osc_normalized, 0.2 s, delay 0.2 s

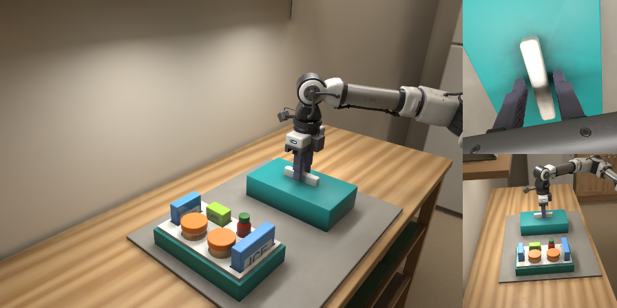R 700 -111 957, 0 0 -100, 8 -100 0, 32. Base. Camera 229 606 1413, 64 -63 -43, -69 -72 1

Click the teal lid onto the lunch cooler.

[-0.001, 0.002, -0.004, 0.000, 0.000, 0.000, 0.42, 0.000, 0.000, 0.000]
